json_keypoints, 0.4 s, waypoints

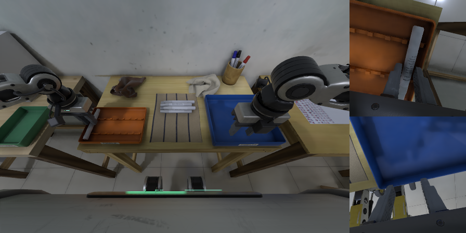R 283 -217 95, 0 0 -100, -1 -100 0, 45. L 361 345 34, 0 0 -100, 1 100 0, 22. Base. Head 0 56. Camera 111 0 441, 56 0 -83, 0 -100 0
{"right": {"points": [282.9, -216.9, 215.2, 283.0, -184.5, 95.1, 282.5, -249.8, 95.3]}, "left": {"points": [360.3, 344.9, 154.2, 360.8, 365.9, 34.3, 360.4, 324.4, 34.2]}, "base": [0.0, 0.0, 0.000], "head": [-0.001, 0.980]}

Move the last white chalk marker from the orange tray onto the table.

{"right": {"points": [283.1, -216.8, 215.2, 283.2, -184.3, 95.2, 282.7, -249.7, 95.2]}, "left": {"points": [360.3, 344.7, 148.5, 361.0, 365.6, 28.6, 360.6, 324.1, 28.5]}, "head": [-0.003, 0.978]}
